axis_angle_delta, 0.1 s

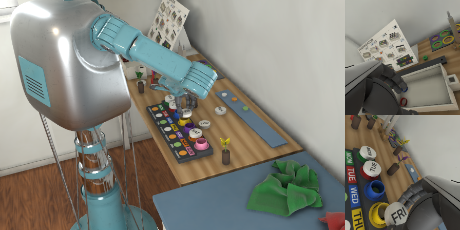R 330 -229 95, 0 0 -100, 98 21 0, 43, tips 15 17 124, 21 75 125, 4 75 125. L 472 399 243, 0 0 -100, -100 -8 0, 47, tips 15 -16 125, 21 -78 126, 4 -78 126. Base. Camera -688 -1311 983, 56 64 -52, 72 -69 -8

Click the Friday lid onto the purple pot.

right position: -1.4 -3.3 -1.5; rotation: -0.40 0.25 0.88 0.6; gripper: 2.9; thumb: 0.1 1.3 -0.2; index: 0.0 -0.9 -0.2; middle: 0.0 -0.4 -0.1
left position: 0.0 0.0 0.0; rotation: 0.96 -0.02 0.28 0.1; gripper: 4.7; thumb: 0.0 0.1 0.0; index: 0.0 0.0 0.0; middle: 0.0 0.0 0.0
base: 0.0 0.0 0.0
